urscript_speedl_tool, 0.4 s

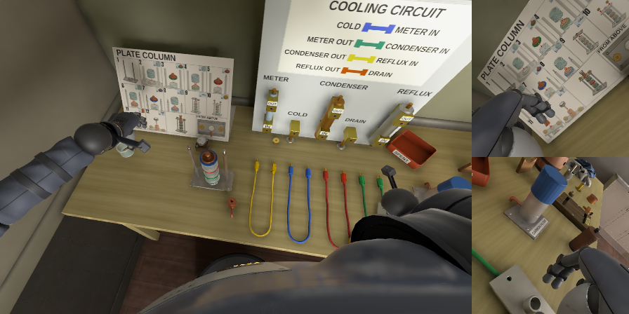R 507 692 176, 5 100 0, 100 -5 -4, 38, tips 15 20 124, 24 73 125, 6 73 125, -10 40 66, -21 39 59. L -323 577 418, -17 97 19, -17 16 -97, 69, tips 15 -4 124, 24 -89 125, 6 -89 125, -10 -41 65, -21 -39 59. Base. Head -15 60. Camera 753, 0 86 51, 100 0 0

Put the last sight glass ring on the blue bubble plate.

speedl(in_tool([0.000, 0.000, 0.000, 0.00, 0.00, 0.00]), a=5) # right
rq_move(154) # right
set_thumb([0.000, 0.000, 0.000]) # right
set_index([0.000, 0.000, 0.000]) # right
set_middle([0.000, 0.000, 0.000]) # right
set_ring([0.000, 0.000, 0.000]) # right
set_little([0.000, 0.000, 0.000]) # right
speedl(in_tool([-0.161, -0.022, 0.177, 0.06, -0.03, -0.15]), a=5) # left
rq_move(72) # left
set_thumb([0.000, 0.000, 0.000]) # left
set_index([0.000, 0.000, 0.000]) # left
set_middle([0.000, 0.000, 0.000]) # left
set_ring([0.000, 0.000, 0.000]) # left
set_little([0.000, 0.000, 0.000]) # left
set_base([0.000, 0.000, 0.000])
set_head([0.00, 0.00])
